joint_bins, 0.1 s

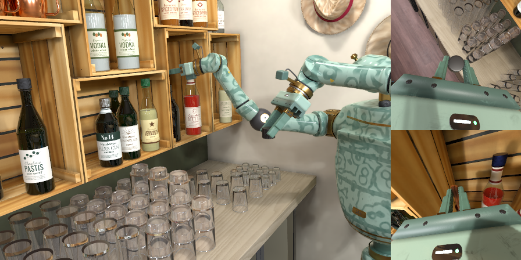R joints 98 11 18 60 122 77 158, 658 -546 572, 74 -66 -13, -66 -75 2, 14. L joints 136 23 -101 89 -115 88 -144, 568 68 418, 67 -9 -73, -12 -99 1, 33. Torso joints 364. Camera 1080 865 630, -34 -92 -21, -93 36 -6

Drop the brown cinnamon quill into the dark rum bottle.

126 128 128 130 128 128 128 27 128 128 128 128 128 128 128 62 128
